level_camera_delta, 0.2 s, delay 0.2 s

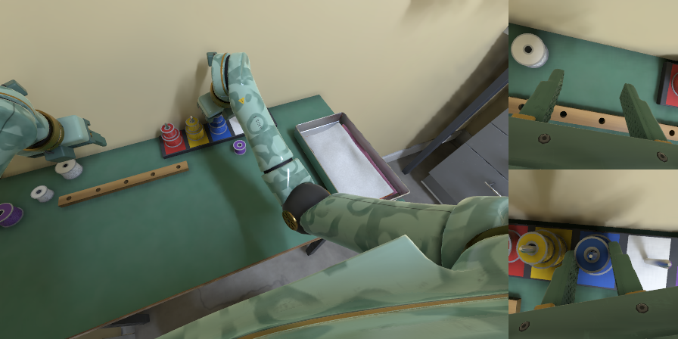R -106 449 470, -31 87 40, 79 0 62, 34. L -388 404 324, -16 87 47, 94 -1 34, 63. Base. Head -20 57. Camera 523, 0 84 54, 100 0 0

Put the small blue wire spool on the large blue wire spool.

R500508500500500500490 L500500500 B500500500 E500500
